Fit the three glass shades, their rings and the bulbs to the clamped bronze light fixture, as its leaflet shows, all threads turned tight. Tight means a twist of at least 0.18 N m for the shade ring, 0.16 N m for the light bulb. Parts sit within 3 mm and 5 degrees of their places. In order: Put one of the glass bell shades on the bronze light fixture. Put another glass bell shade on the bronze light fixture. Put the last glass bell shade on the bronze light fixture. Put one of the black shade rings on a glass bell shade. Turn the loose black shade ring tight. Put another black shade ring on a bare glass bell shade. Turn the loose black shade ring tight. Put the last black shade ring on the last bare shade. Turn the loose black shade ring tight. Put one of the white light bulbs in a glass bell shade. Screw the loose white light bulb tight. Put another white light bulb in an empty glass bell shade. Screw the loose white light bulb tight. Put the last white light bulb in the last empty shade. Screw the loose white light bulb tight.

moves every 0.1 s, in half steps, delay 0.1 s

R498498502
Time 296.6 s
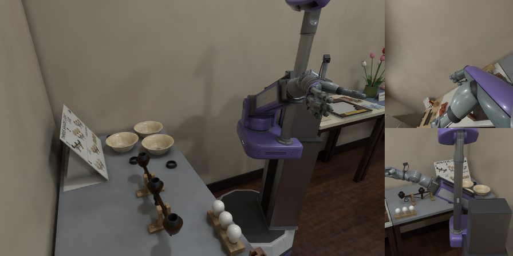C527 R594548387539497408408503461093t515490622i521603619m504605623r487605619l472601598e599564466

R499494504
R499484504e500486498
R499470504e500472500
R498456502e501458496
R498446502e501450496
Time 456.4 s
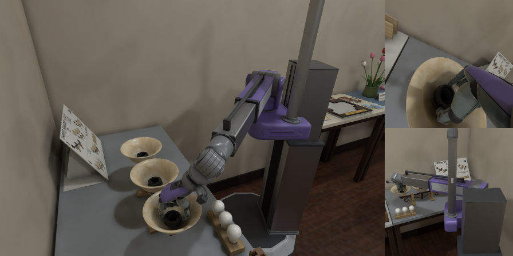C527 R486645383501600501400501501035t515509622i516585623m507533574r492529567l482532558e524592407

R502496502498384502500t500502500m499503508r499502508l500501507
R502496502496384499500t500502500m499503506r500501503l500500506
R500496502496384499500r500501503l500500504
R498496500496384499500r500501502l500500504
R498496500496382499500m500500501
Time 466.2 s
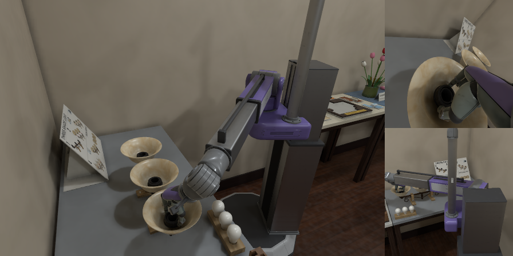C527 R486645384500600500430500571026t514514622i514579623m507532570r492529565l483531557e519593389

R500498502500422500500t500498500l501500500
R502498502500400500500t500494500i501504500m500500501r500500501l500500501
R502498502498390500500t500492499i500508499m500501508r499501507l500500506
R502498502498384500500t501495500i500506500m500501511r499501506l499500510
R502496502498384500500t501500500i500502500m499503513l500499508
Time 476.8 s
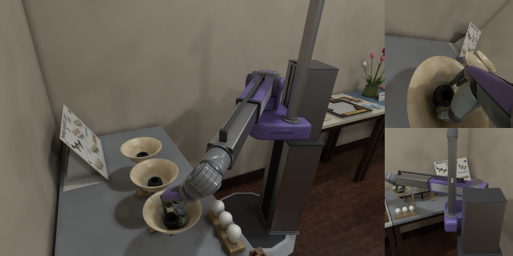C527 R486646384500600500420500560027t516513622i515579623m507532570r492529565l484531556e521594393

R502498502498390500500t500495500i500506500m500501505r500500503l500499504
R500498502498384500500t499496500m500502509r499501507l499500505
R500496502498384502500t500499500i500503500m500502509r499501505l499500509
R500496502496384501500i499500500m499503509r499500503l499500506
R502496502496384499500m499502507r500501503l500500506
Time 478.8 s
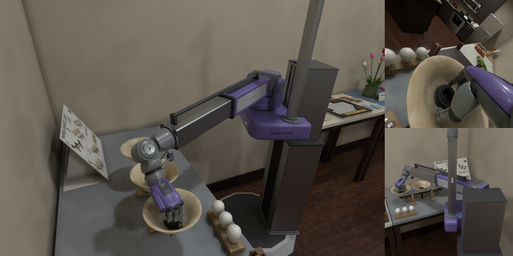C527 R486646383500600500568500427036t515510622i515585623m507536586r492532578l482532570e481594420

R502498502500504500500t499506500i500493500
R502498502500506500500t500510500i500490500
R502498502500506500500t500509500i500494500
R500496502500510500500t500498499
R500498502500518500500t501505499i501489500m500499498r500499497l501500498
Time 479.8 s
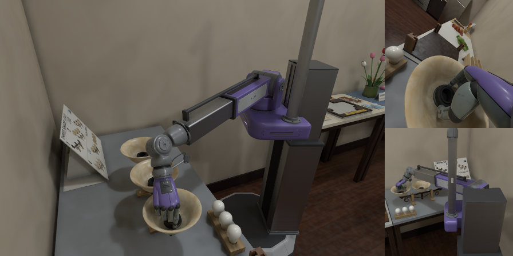C527 R486646383501600501519501402026t515515622i516578623m507534582r492530574l483531565e491593428

R502498502500614502500m500499496r500499496l501499496
R501498504500614502500m500499496r500499496l500499496
R501498504500614502500m500499496r500499496
R501498504501616504500m500499496r500499496
R502498502501616504500m500499496r500499496l500501499
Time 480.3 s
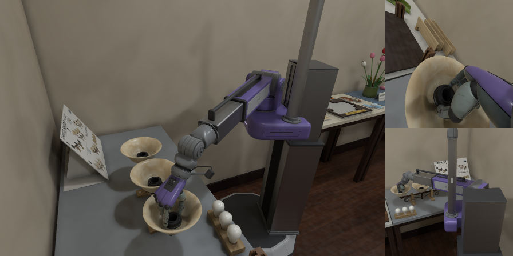C527 R486646383502600500428501430024t515516622i514578623m507532575r492529568l484530559e514593428

R500498502502616502500
R500498502502618502500m500500497r500500497l500501499
R501498504502616502500
R502498502502616502500
R502498502502610500500t500516497i503480498m500501499r499501498
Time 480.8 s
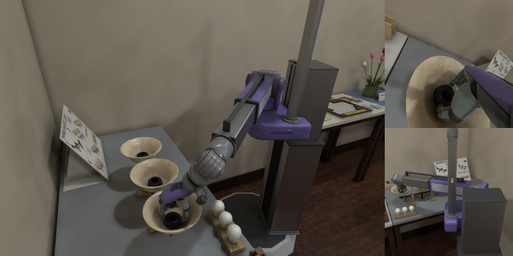C527 R486646384500600499402501522025t516515622i514577623m507532571r492528565l483531557e525594407

R502498502504600501500
R502498502504574499500
R502498502502538498500
hold
hold
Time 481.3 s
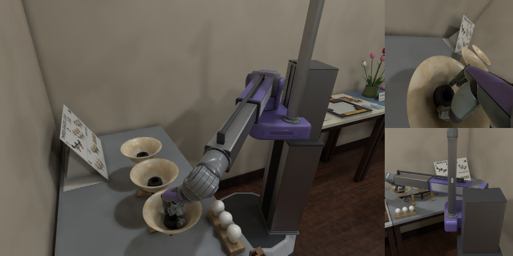C527 R486646384500600500433500575025t515515622i516577623m507533570r492529565l483531557e518594389

hold
R500498500500498500500t501513498i501486499
R500498500500494500500t500504500i500495500r500500499
R502498502500484500500t500499500i500501500r501500500
R502498502500472500500r499500500
R500498502500446500500t500499500r499500500
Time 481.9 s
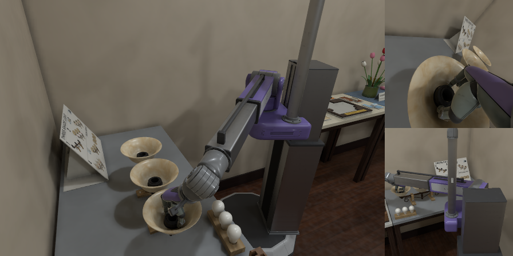C527 R486646384500600500430500571027t515514622i515579623m507533570r492529565l483531557e519594390

R500498502500422500500t500499500i501500500r499500500
R502498502500402500500t500497500i500503500
R502498502498388500500t500496500i500504500r500500499
R500498502498384502500
R500496502498384502500t500499500m500501507r500500503l500500506
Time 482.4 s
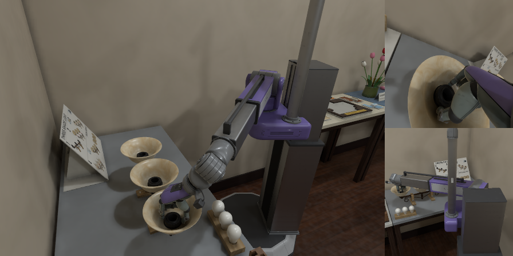C527 R486647384501600501401501510031t515511622i516582623m507533570r492529565l483531557e525594407

R500496502498384500500i500501500m500501511l500500505
R502498502496384499500m499502511r500502509l500501509
R500498502496382499500i499501500m499502509l500501506
R499498504496382499500m499502506r500502506l500501504
R498496502496384499500m500501503l500501502
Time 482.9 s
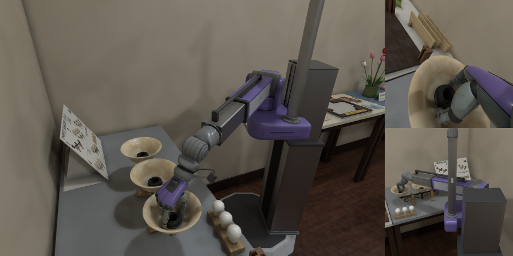C527 R486647383500600502437501422034t515510622i515584623m506535582r492530574l482531565e515594428

R500496502496384497500i500501500m500501502r500501503l500501505
R500496500498384498500m500501502
R502498502498384498500
R500498502499392496500
R500496502499410496500
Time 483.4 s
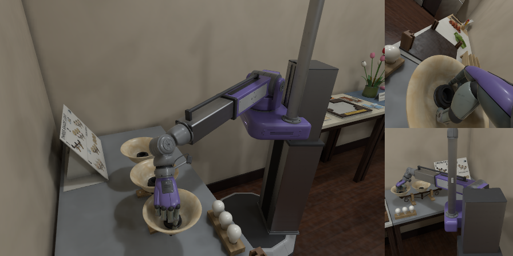C527 R486647383498600501532501405036t515510622i515585623m506536586r492532578l482532570e491594428

R500496502501446496500
R502496502500478498500
hold
hold
hold
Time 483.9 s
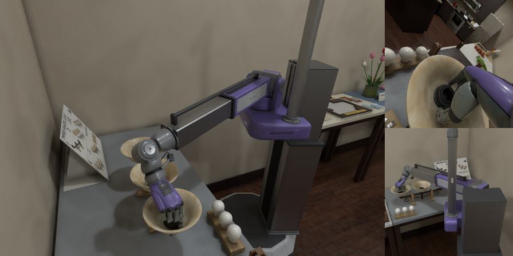C527 R486646383500600500568500427036t515510622i515585623m506536587r492532578l482532570e482594421

R500498502500502500500t500504500i500496500
R502498502500504500500t500507500i500493500
R502498502500506500500t500510500i500490500
R502498502500506500500t500509500i500494500
R500496502500514500500t500499499
R500498502500524500500t502506499i501488500m500499497r500499497l501500498
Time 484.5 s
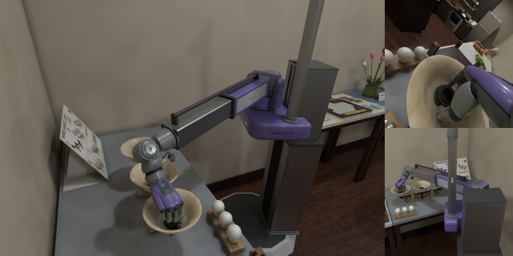C527 R486646383500600500565500424028t514515623i515580623m506536587r492532578l482532570e482594421

R502498500500540500500t502513497i502480498m500498496r500499496l501499496
R502498502500552500500t502516497i502480498m500498496
R502498502500558500500t501516497m500498496r500499496l501499496
R499498504498558502500t502517497m501498496r500499496l502500496
R499498504500556502500m501499496r500499496
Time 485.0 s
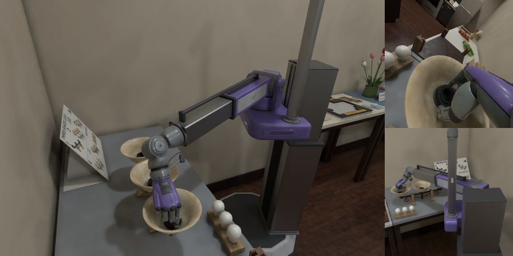C527 R486646383501600501535500406026t515515622i516578623m506534582r492531575l483531566e489594427

R501498504500556502500m500499496r500499496l501500496
R502498502500556500500t502516497i501481497m500499496r500499496l500499496
R502498502500558500500m500499496r500499496l500499496
R500498502500558502500m500499496r500499496l500500497
R499496504500558502500t505516497i500481498m500499496r500499496
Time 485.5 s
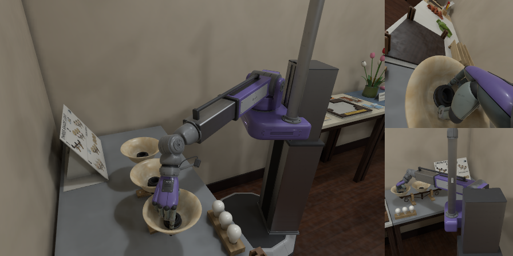C527 R486647383501600500487500401025t513515622i517578623m507532576r492529569l484530559e501594431

R502496502500558502500
R502498502500558502500t507516497m500500497r500500497l500500499
R502498502500558502500
R499500504500558500500
R501500504502558500500t510516497m500501498r500501498
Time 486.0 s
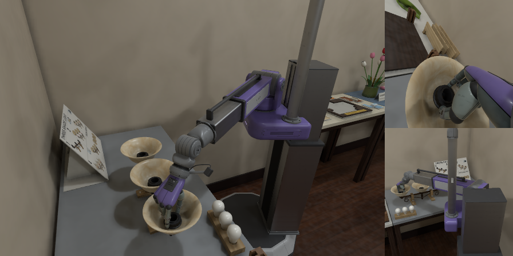C527 R486646383500600500442500419023t511516621i517577623m507532571r492528565l483531557e513594429

R501500504502556500500
R504498501500544502500t513515497
R504498499500530502500
R507498497500522500500t515515498
R502498500500500500500
